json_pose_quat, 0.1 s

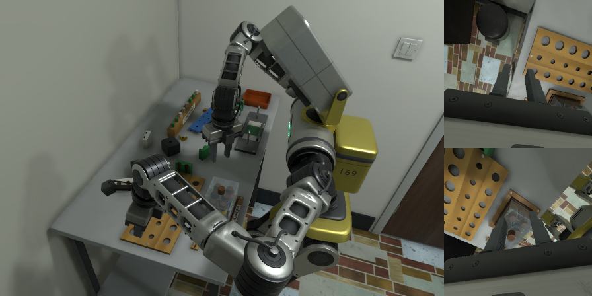R 306 49 175, 0 0 -100, -73 -69 0, 40. L 436 360 170, 21 -1 -98, 0 -100 1, 27. Base. Camera 179 792 833, 13 -76 -64, -97 -22 6
{"right": {"position": [0.306, 0.049, 0.175], "rotation": [0.002, -0.918, 0.396, 0.000], "gripper": 0.040}, "left": {"position": [0.436, 0.360, 0.170], "rotation": [0.004, 0.994, -0.002, 0.105], "gripper": 0.027}, "base": [0.000, 0.000, 0.000]}

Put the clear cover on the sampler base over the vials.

{"right": {"position": [0.317, 0.018, 0.186], "rotation": [0.000, -0.918, 0.396, 0.000]}, "left": {"position": [0.436, 0.361, 0.170]}}
